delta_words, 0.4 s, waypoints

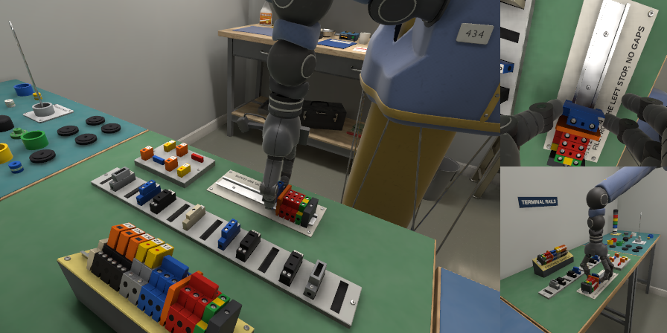R 71 371 464, -1 100 0, 30 1 96, 61, tips 0 -37 177, 15 58 178, -15 35 178. Camera 418, 3 56 83, 100 -5 0

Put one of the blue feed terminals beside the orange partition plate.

R right 2 down 1 near 3 tipaway 0 close 15t500511497i500500500m500483496
